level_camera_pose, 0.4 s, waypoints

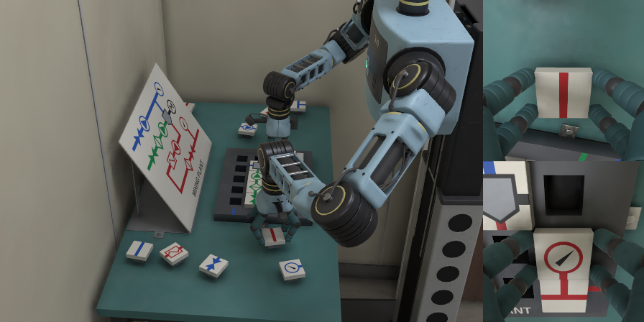R 96 987 1489, 0 100 0, 8 0 100, 48, tips 19 -32 131, 19 32 131, -19 32 131, -19 -32 131. L 69 981 1145, -1 100 0, -99 -1 -16, 46, tips 19 31 131, 19 -31 131, -19 -31 131, -19 31 131. Base. Camera 1808, 0 56 83, 100 1 0
R524747622500600500508500600048t500500500i500500500m500500500r500500500 L517745536499600500401499484046t500500500i500500500m500500500r500500500 B500500500

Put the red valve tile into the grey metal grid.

R523739633500600500518500598053t500498500i500502500m500502500r500498500 L521737547499600500401499488028t500483495i500527492m500527492r500474492
